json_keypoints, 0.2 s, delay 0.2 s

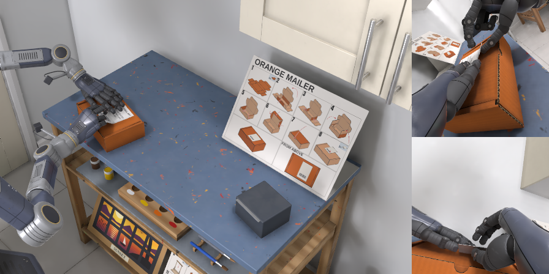R 581 -4 871, 81 41 -42, 52 -18 83, 11, tips 13 33 124, 24 59 125, 6 60 124, -10 43 57, -22 41 52. L 617 93 798, 11 -26 -96, -30 91 -28, 32, tips 56 -104 74, 27 -146 94, 4 -157 97, -18 -147 95, -40 -121 86. Base. Camera 58 -1329 2039, 43 60 -68, 81 -58 0
{"right": {"points": [483.3, -52.2, 921.3, 572.6, -0.7, 857.8, 589.0, -6.4, 884.1], "thumb": [13.2, 33.1, 124.2], "index": [23.5, 59.2, 125.0], "middle": [6.2, 60.0, 124.4], "ring": [-9.9, 42.5, 57.3], "little": [-22.0, 41.3, 52.2]}, "left": {"points": [603.6, 124.5, 913.3, 608.8, 116.9, 790.8, 624.3, 69.1, 805.6], "thumb": [55.6, -103.7, 74.3], "index": [26.9, -145.6, 94.1], "middle": [4.2, -156.5, 97.4], "ring": [-18.1, -146.9, 94.9], "little": [-39.9, -121.5, 85.8]}, "base": [0.0, 0.0, 0.000]}

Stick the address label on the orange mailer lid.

{"right": {"points": [484.1, -52.2, 921.1, 571.5, 0.0, 854.8, 591.3, -6.9, 886.2], "thumb": [16.2, 29.1, 124.2], "index": [23.5, 62.0, 125.5], "middle": [6.1, 61.3, 125.0], "ring": [-9.8, 41.7, 64.1], "little": [-21.4, 39.8, 56.6]}, "left": {"points": [606.8, 118.0, 897.9, 608.5, 112.9, 776.6, 619.5, 79.1, 783.6], "thumb": [55.6, -103.6, 74.4], "index": [25.7, -131.8, 108.0], "middle": [3.1, -141.2, 113.5], "ring": [-17.6, -135.4, 106.9], "little": [-39.9, -122.5, 85.9]}, "base": [0.0, 0.1, 0.000]}
